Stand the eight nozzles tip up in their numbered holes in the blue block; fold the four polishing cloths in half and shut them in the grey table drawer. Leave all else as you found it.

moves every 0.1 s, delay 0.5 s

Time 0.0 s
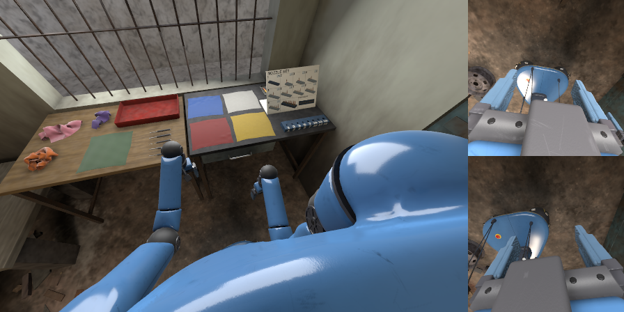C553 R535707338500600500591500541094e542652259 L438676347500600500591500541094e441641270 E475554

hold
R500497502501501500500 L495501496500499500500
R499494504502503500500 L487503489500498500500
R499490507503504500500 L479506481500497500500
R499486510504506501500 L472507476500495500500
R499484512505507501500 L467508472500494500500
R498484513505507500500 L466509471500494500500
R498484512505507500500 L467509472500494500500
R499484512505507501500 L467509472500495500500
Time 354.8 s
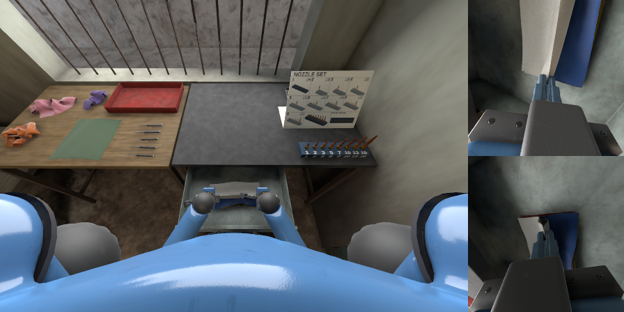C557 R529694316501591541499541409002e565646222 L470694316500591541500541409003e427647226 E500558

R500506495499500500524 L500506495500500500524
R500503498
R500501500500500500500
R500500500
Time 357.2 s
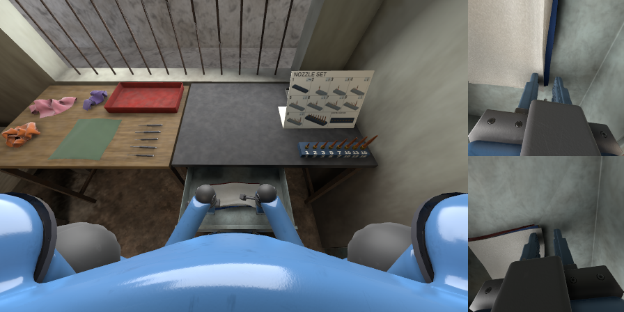C557 R528705302500600499499499400026e559649229 L470705303500600500499500400027e433649232 E500558

R500502499 L500503500
R500502500
hold
hold
L500502500
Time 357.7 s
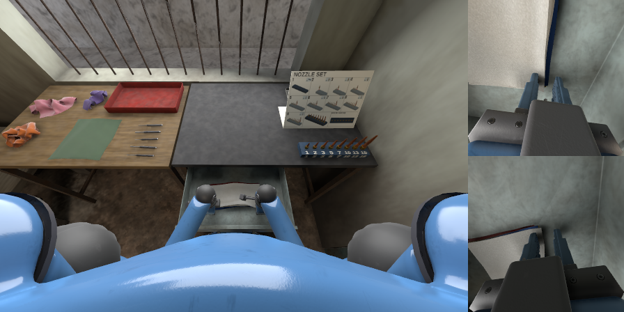C557 R528705303500600500499500400026e559649229 L470705303500600500500500400027e433649232 E500558

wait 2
R501501499 L500502499
R501501498
R501501497 L499502499
R501501496 L499502498
R501501495 L499502498
R501501496 L498502498
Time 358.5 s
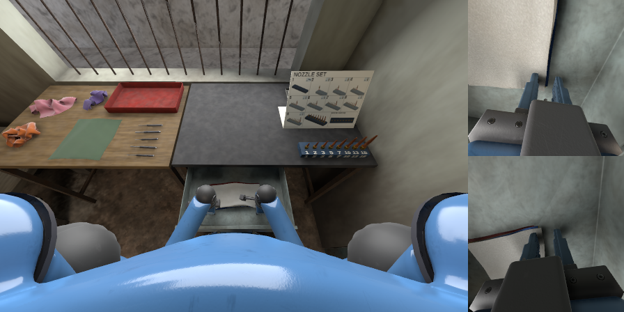C557 R528706303500600500499500400026e559649229 L470706303500600500500500400027e433649232 E500558

R501501497 L498502498
R501501497 L499502498
L499502498
hold
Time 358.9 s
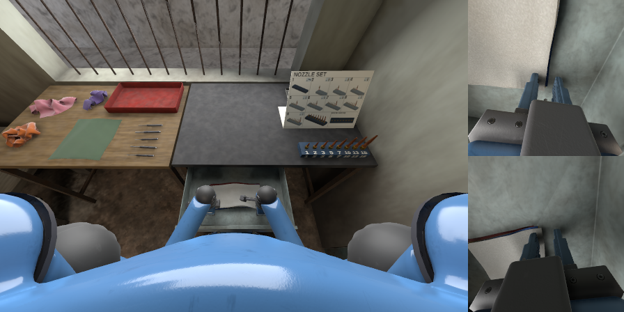C557 R529706302500600500499500400026e560649228 L470706303500600501500501400027e433649232 E500558

hold
R500497500 L499497499
R500493500 L498491499
R500488501 L498485500
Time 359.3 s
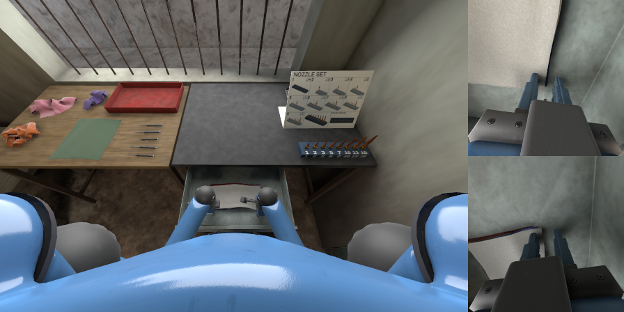C557 R529706300500600500499500400026e560648226 L469706303500600501499501400027e433649231 E500558

R500485501 L498480502500500500500
R498485502 L498479504502500500500
R496486502 L496480506504500500500
R493488504 L494482509506500500500
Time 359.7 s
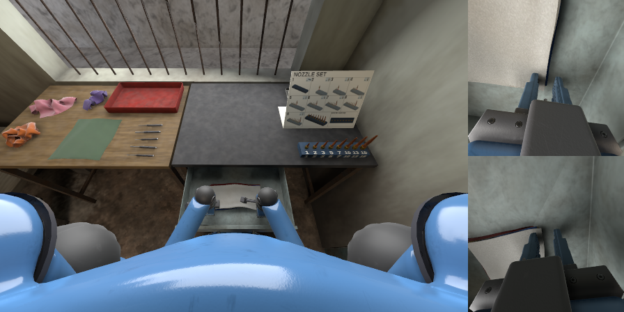C557 R529705300500600500499500400026e560648226 L469705302500600500499500400027e433649231 E500558

R490491506 L492483512507500500500
R488493506 L492483513508500500500
R487495506 L492483513509500501500
R486496506 L492483513509500501500
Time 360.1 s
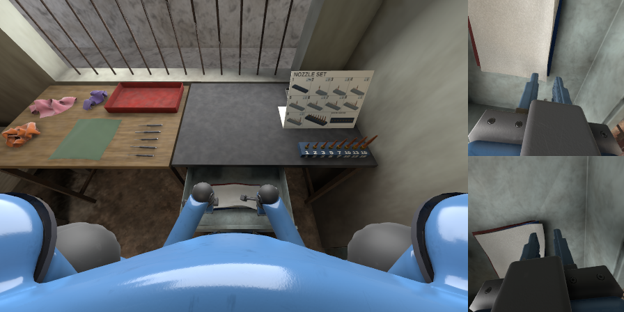C557 R529699300500600500499500400026e560648227 L468696303500600502499502400027e433649231 E500558

R485497506500499500500 L492482514508500500500
R485499505 L491483514508500500500
R485500504 L491484514509500500540
R484501503 L491484514509500500540
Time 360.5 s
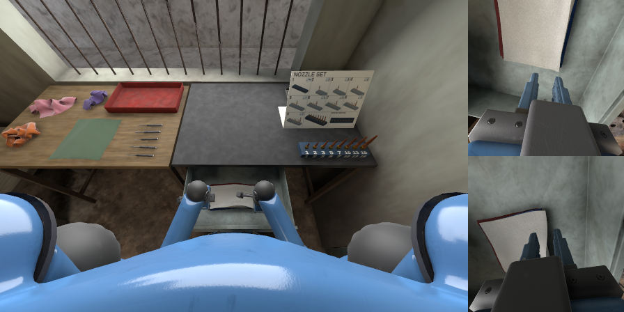C557 R524695303500600500499500400026e559649231 L465688309500599514499514401027e434649229 E500558

R484502503 L491484515509500500540
R484502504 L490485515509500500540
R484502503 L490485515508500500540
R485503503 L490486515508500500540
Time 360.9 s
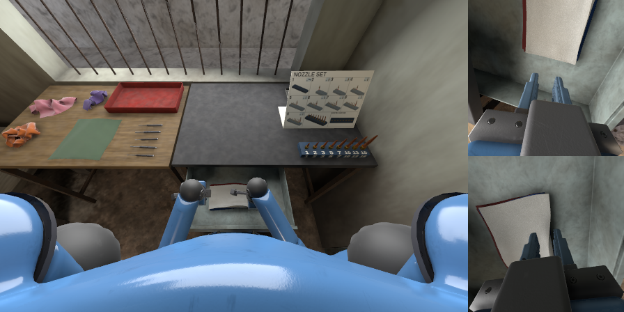C557 R518694305500600500500500400026e557651237 L462682314500597525499525403027e434648228 E500558

R486504502 L490486516509500500533
R489507500 L489485516509500501500
R493511496 L489485516509500501500
R497512493 L490485515509500500500
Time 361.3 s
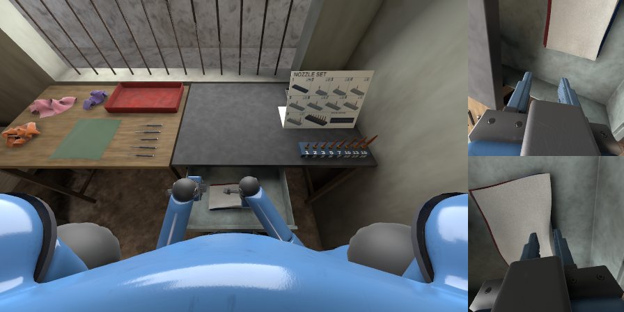C557 R510695307500600500500500400026e555651242 L457674321500592539499539408054e436648227 E500558

R499511490 L490485515509500500500
R499510488 L489485515509500500500
R500510489 L488486514509500500500
R500509493 L491489511507500500500
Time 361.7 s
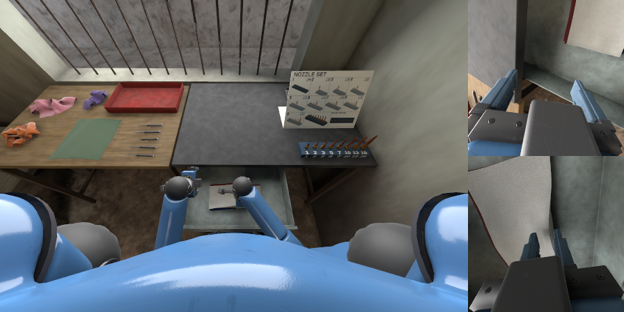C557 R505698307500600500500500400026e554651245 L452667328500586551499551414094e438648227 E500558

R500506496 L494493507505500500500
R500503498 L497496503
hold
R500500500
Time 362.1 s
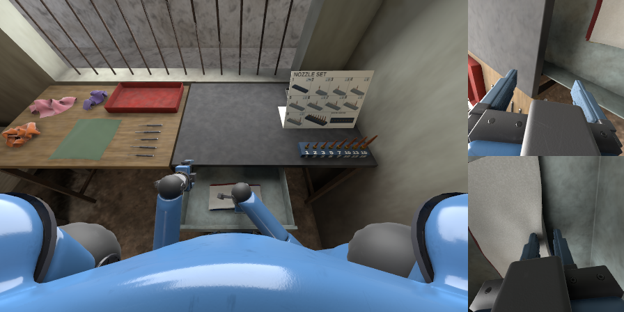C557 R504703303500600500500500400026e556651243 L447661335500579562499562421094e440648227 E500558

hold
hold
R500502500
R500503500
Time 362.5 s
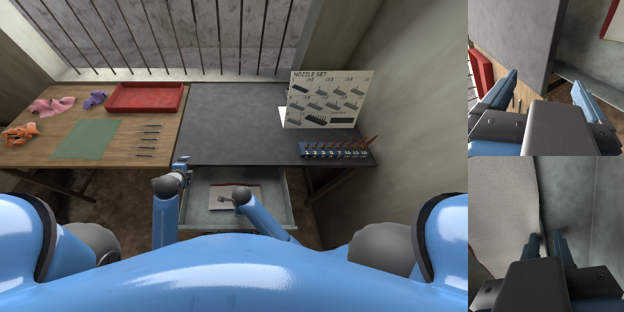C557 R504705301500600500500500400026e557651242 L445658338501575566499566425094e442648226 E500558

hold
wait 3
R500501498
R500501497
R501501497
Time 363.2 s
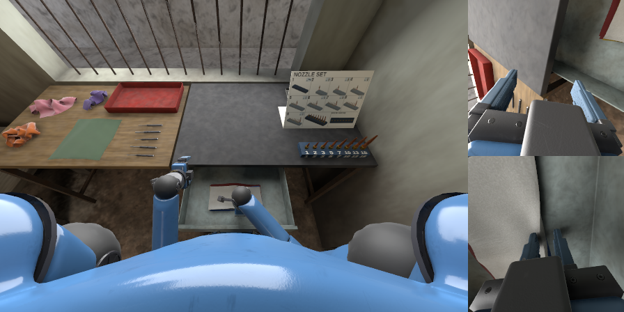C557 R504705301500600500500500400026e557651242 L445658338501575566499566425094e442648227 E500558

R501501497
R500501496
R500501496
hold
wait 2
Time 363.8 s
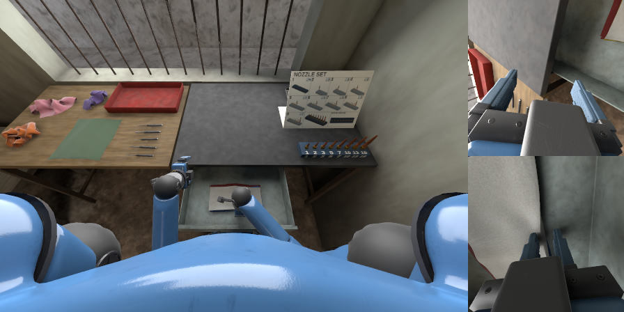C557 R504705301500600500500500400026e558651241 L445658338501575566499566425094e442648226 E500558

R500494500
R500487501
R500480502501500500500
R500476504504500500500
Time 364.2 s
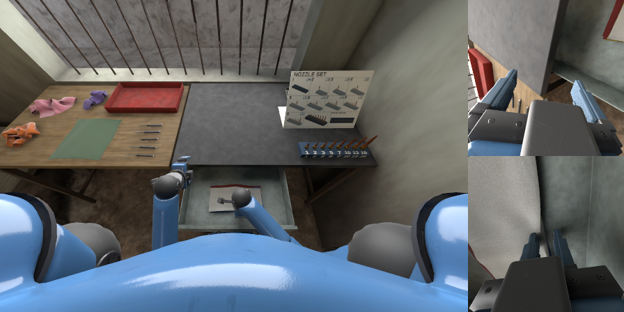C557 R504706300500600500500500400026e558651241 L445658338500575566499566425094e442648227 E500558

R499476509508500500500
R499478512511501500500
R499480514513501500500
R499480514515500500500
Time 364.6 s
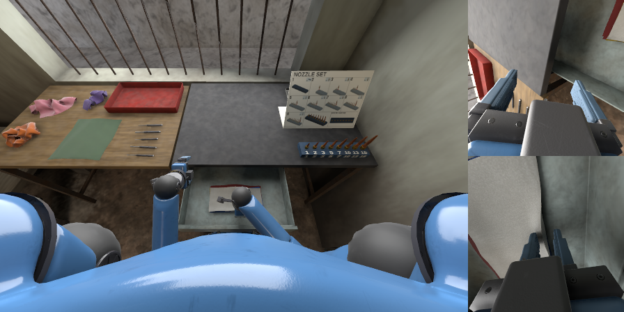C557 R504702300500600500500500400026e558651241 L445658338500575566499566425094e442648226 E500558

R499480514515500500500
R499481513514500500500
R498481511514500500500
R498482509515500500500
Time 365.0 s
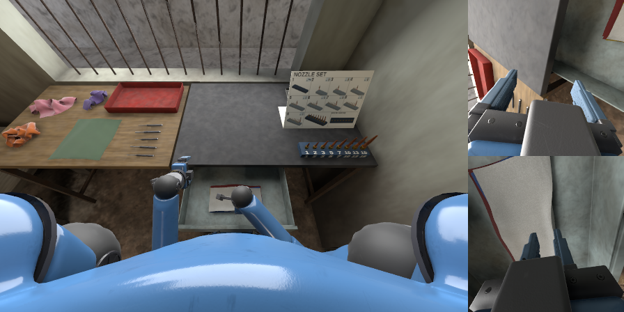C557 R504691304500599513499513401026e559651241 L445658338501575566499566425094e442648226 E500558

R498482508515500500500
R498482507515500500500
R497482506515500500500
R497483506514500500500
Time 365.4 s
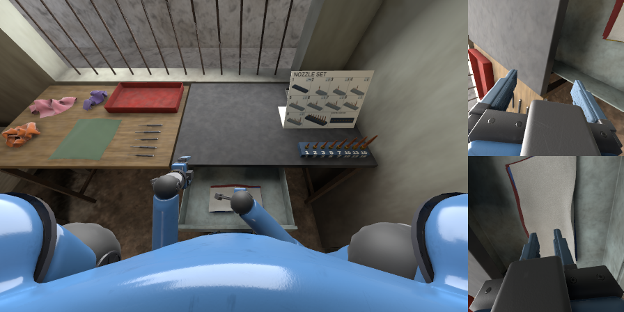C557 R503684309500595532499532405026e561650240 L445658338501575566499566425094e442648227 E500558

R498486505510500500500
R499491503507500500500
R500496501
hold
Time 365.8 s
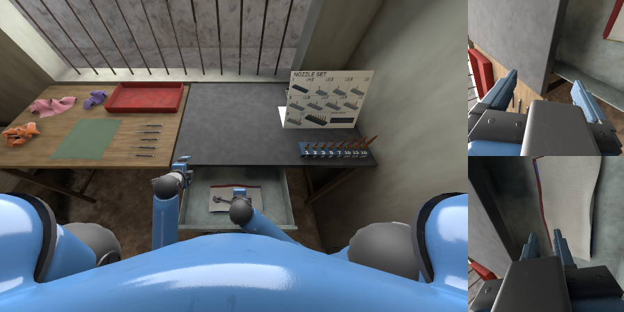C557 R503676313500585553499553415026e565650239 L445658338501575566499566425094e442648226 E500558

hold
B499500500
B492500500
B480500500
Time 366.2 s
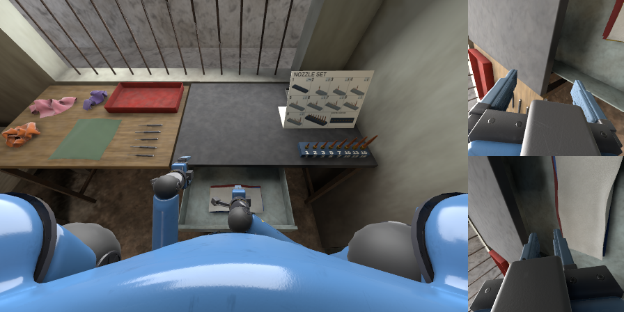C557 R502669315501575567499567425026e568649239 L445658338501575566499566425094e442648226 E500558

B466500500
B454500500
B445500499
B441500499
B442500500
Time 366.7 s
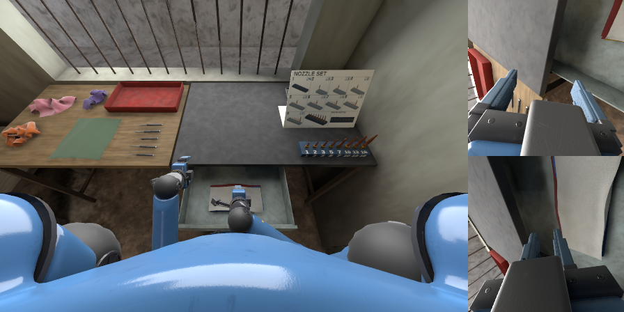C557 R502670315501575566499566425026e568649238 L445659337500575566499566425094e442648225 E500558

B446500500
B453500499
B463500499
B475500500
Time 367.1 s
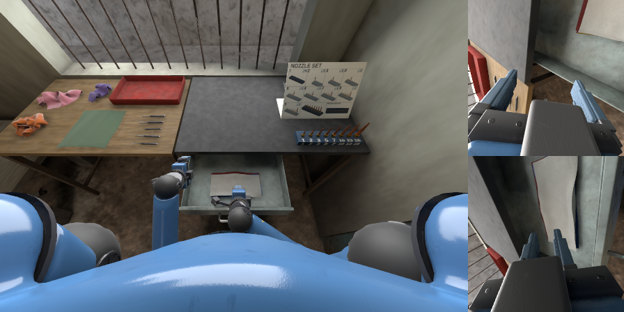C557 R502669315501575567499567425026e568649243 L445658338501575566499566425094e442648230 E500558

B489500500
hold
hold
hold
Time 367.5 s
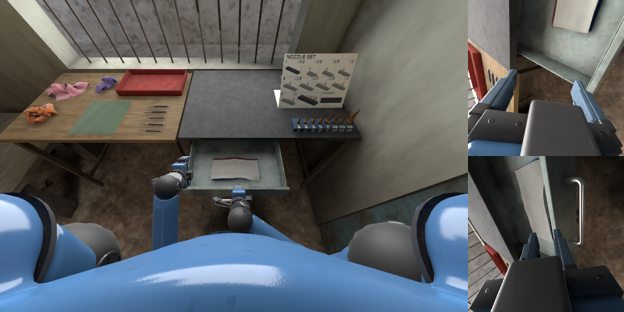C557 R502669315501574567499567426026e569649242 L445658338501575567499567425094e442648229 E500558

hold
hold
hold
hold
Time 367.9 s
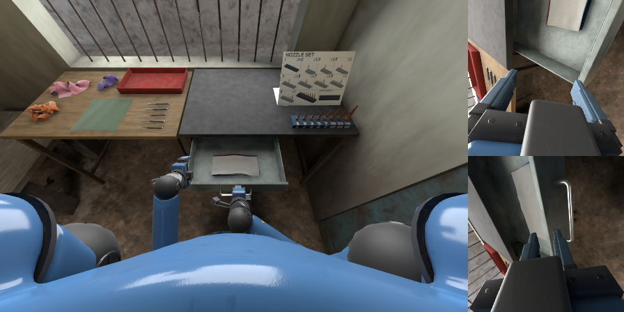C557 R502669315501575567499567425026e568649239 L445658338500575567499567425094e442648227 E500558

hold
hold
R501504499
R503509498
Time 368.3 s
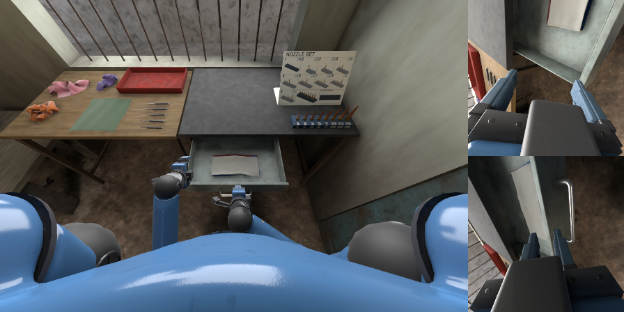C557 R502669315501575567499567425026e568649239 L445658338501575566499566425094e442648227 E500558

R504513498499500500500
R505516498498500500500
R506518498
R506518497499500500500
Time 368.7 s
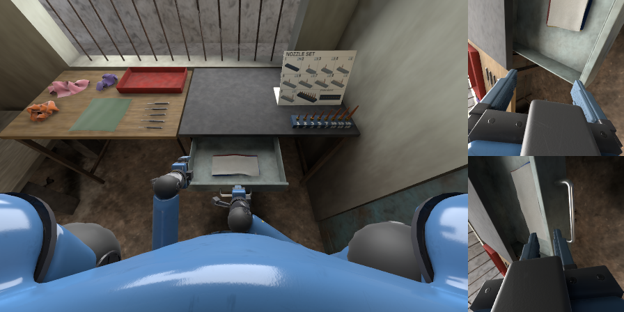C557 R502670315500575566499566425026e568649239 L445658338500575566499566425094e442648226 E500558

R505517497499499500500
R505518497499499500500
R505518498499500500500
R505517500
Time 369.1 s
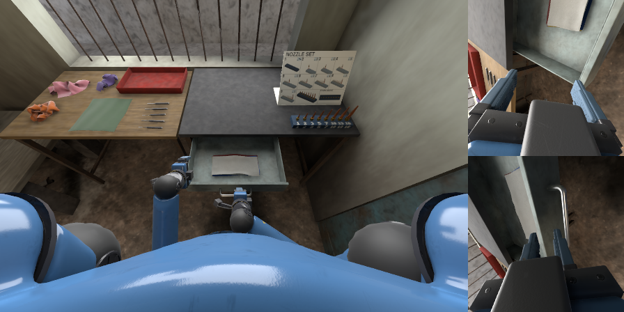C557 R504676314501576565499565424026e571649238 L445658338501575566499566425094e442648226 E500558

R503517502501500500500
R501517504503500500500
R500516507504500500500
R500515509505500500500
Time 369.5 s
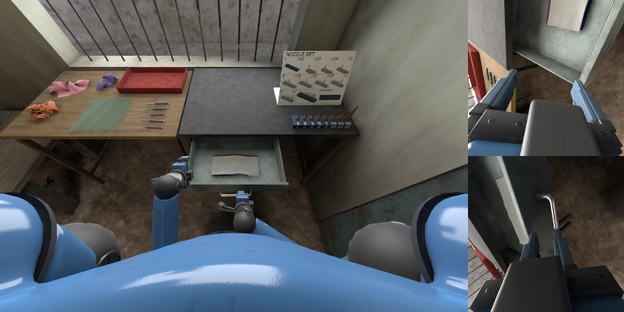C557 R506684313500577564500564423026e574647235 L445658338500575566499566425094e442648227 E500558

R500514510504500500500
R500513511503500500500
R500509510502500500500
R500506506
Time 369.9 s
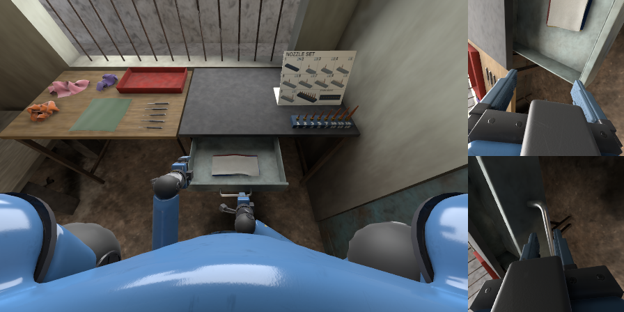C557 R507691314501576566499566424026e575647234 L445658338500575566499566425094e442648226 E500558

hold
hold
R500500500501500500473
hold
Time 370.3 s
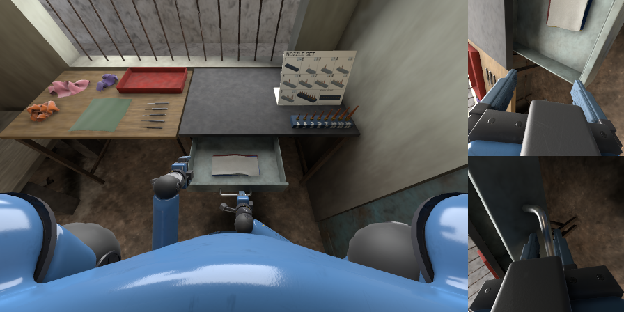C557 R507697319501571570499570429026e573647234 L445658338500575566499566425094e442648226 E500558

hold
hold
hold
hold
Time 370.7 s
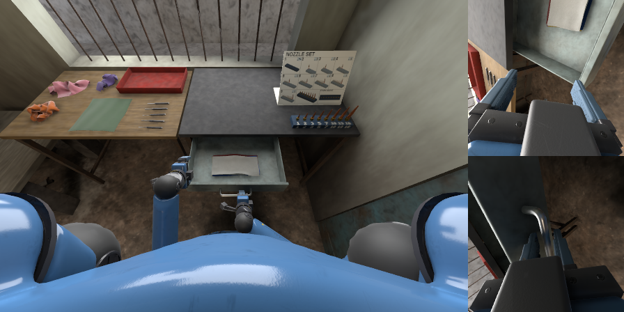C557 R507699320501571570500570429026e572648234 L445658338500575566499566425094e442648226 E500558

hold
hold
R500499502
R500499506
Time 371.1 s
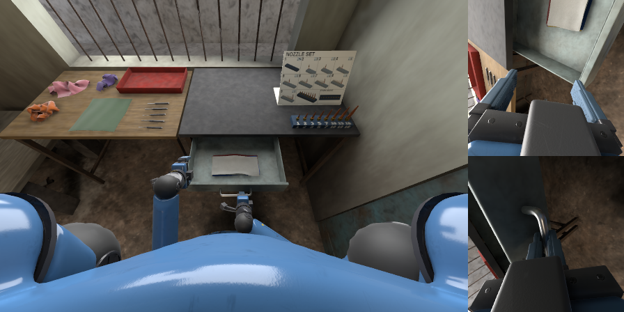C557 R507699320501570571500571430011e573648234 L445658338500575566499566425094e442648226 E500558

R500499513
R500499521
R500499528
R500499533
R500499536
R500499537
R500499536
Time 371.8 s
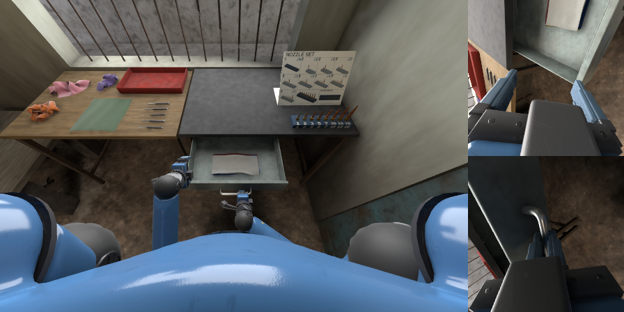C557 R507699324501571570500571429011e571648235 L445658338501575567499567425094e442648227 E500558

R500499536501500500500
R499499537
R499499537
R499499537
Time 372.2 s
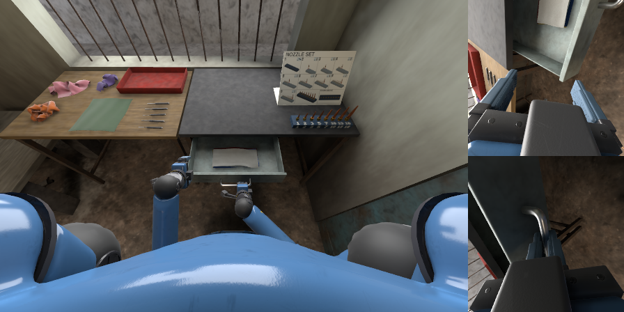C557 R507699336500571570500570429011e563650237 L445658338500575566499566425094e442648227 E500558

R499499537
R499499537
R499499537
R499499537
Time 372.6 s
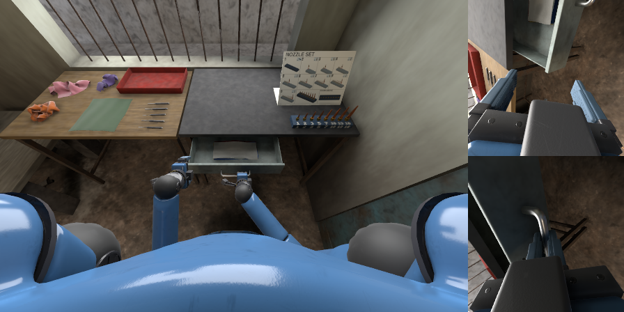C557 R508699350500571570500570429011e555651243 L445658338500575566499566425094e442648227 E500558

R499499537
R499499537
R499499537500500500500
R499499535
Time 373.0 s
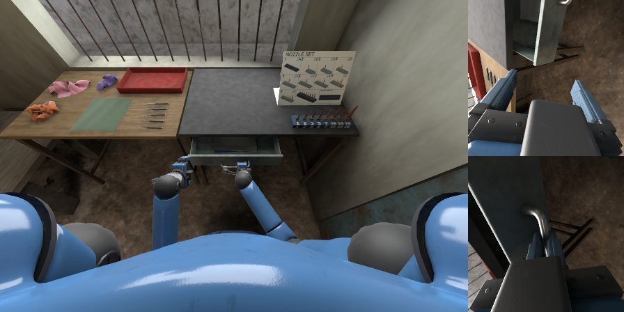C557 R508699364500571570500570429011e548651253 L445658338500575566499566425094e442648227 E500558

R498499531
R498499525
R498499519
R498499514501500501500
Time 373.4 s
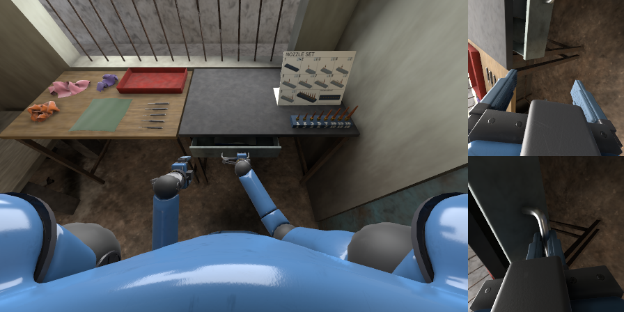C557 R508699379500571570500570429011e543650265 L445658338500575567499567425094e442648227 E500558

hold
hold
hold
R498499506
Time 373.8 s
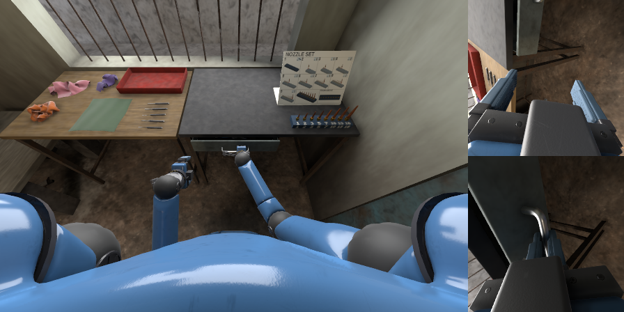C557 R508699389500572570500570428011e539647275 L445658338500575566499566425094e441648227 E500558

R498499508
R498499510
R498499511
R498499511
R498499511
R498499511
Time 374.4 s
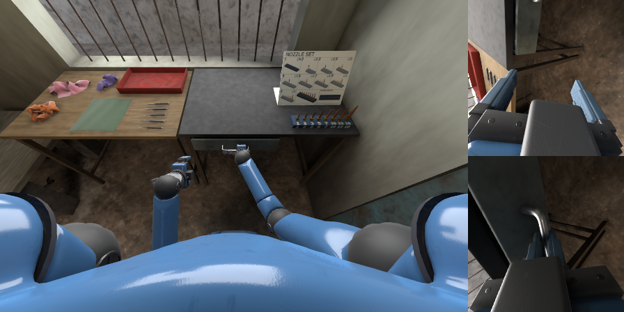C557 R508699391500572570500570428011e539646277 L445658338500575566499566425094e442648227 E500558

R498499511
R498499510
R498499509
R498499508
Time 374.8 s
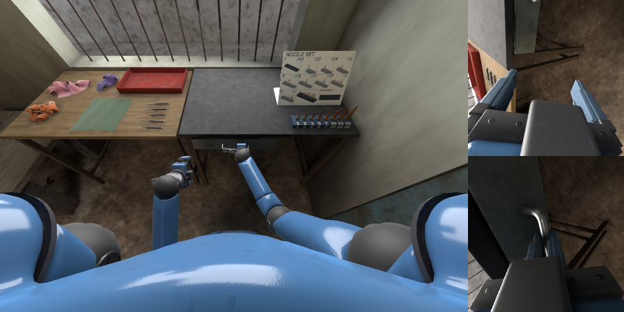C557 R508699393500572570500570428011e538646279 L445658338500575566499566425094e442648227 E500558

R498499508
R498499509
R498499509
R498499509
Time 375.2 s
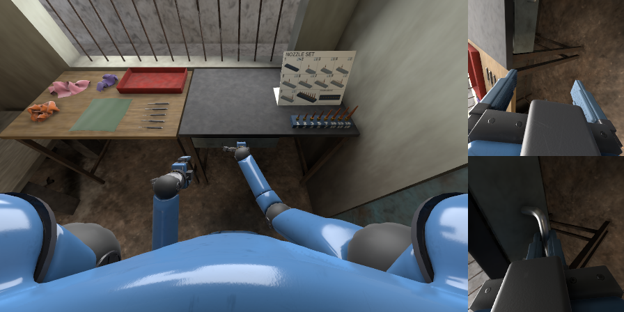C557 R508699396500572570500570428011e537645282 L445658338500575566499566425094e442648227 E500558

R498499509
R498499511
R498499512
R499501502500500500500
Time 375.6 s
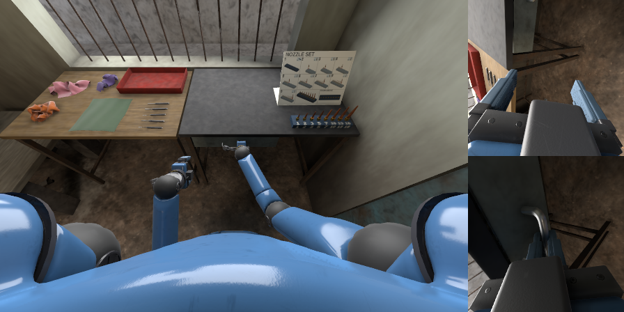C557 R508699397500572570500570428011e537644283 L445658338500575566499566425094e442648227 E500558

R499500502501500500500
hold
hold
hold
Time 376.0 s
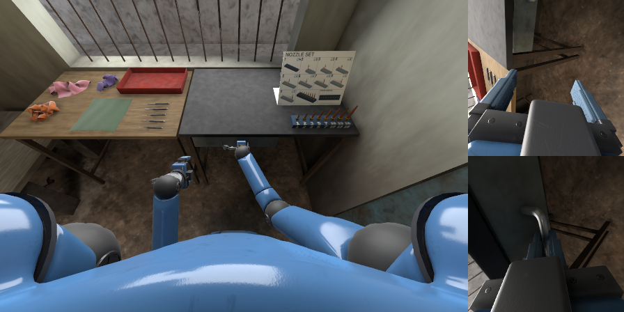C557 R508699398500572569500569428011e537644285 L445658338500575567499567425094e442648228 E500558

hold
R500501501500500500500
hold
hold
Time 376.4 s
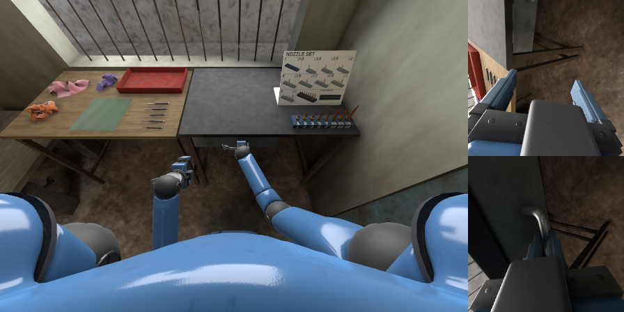C557 R508699397500572569500569428011e537644282 L445658338500575566499566425094e442648226 E500558

hold
R500500500
hold
hold
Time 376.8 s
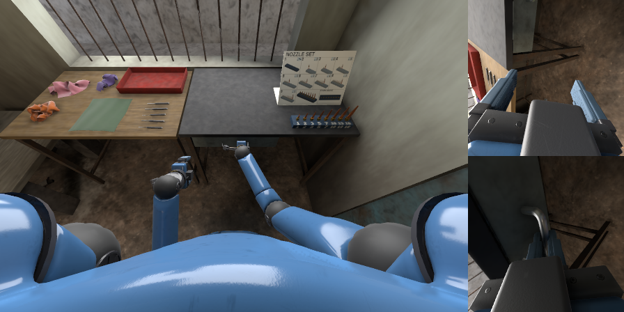C557 R508699397500572569500569428011e537644283 L445658338500575566499566425094e442648227 E500558

hold
R500500500500500500514
hold
hold
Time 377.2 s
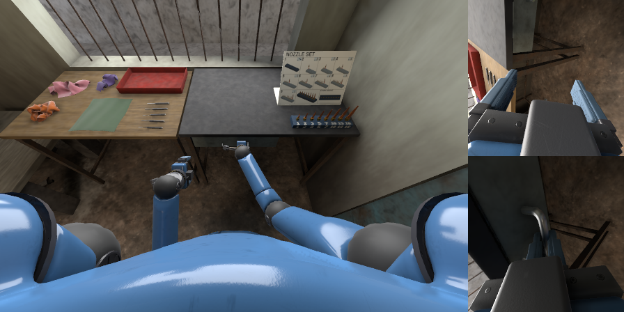C557 R508699397500572569500569428011e537644283 L445658338500575566499566425094e442648227 E500558

hold
hold
R499494496501500500500
R499488491
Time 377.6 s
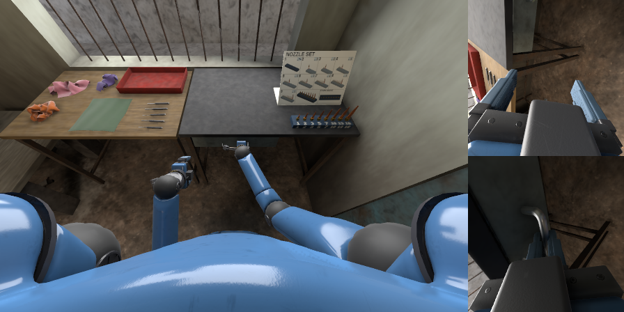C557 R508699397500572569500569428011e537644283 L445658338500575566499566425094e442648227 E500558

R500483485501500501500
R501480479
R503479475
R505480474500500499540
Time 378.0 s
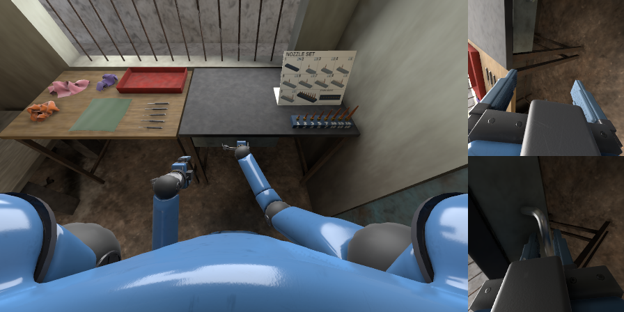C557 R508699397500572569500569428025e537644283 L445658338500575566499566425094e442648226 E500558

R508482475500500499540
R510483476500500500540
R513484476500500500540
R517485477499500500540
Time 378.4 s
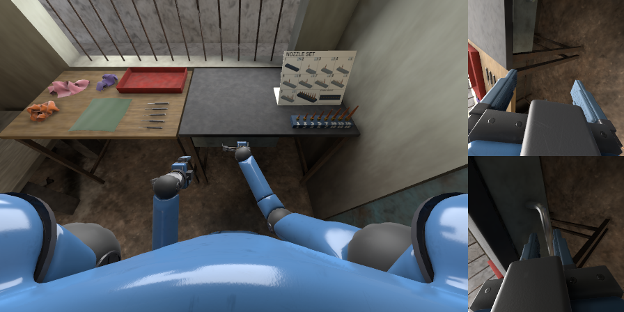C557 R508693390499571570499570429025e540647275 L445658338501575566499566425094e442648226 E500558

R519486478499500500540
R520486478
R520486478
R521486478499501500500
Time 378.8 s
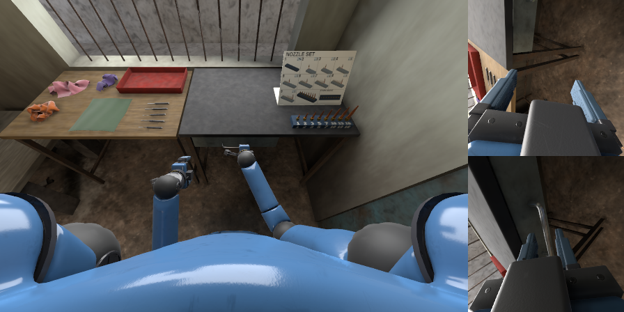C557 R511684379499571570500570429039e544650265 L445658338501575566499566425094e442648226 E500558

R520486478
R520486478
R520487478499500499500
R521487478
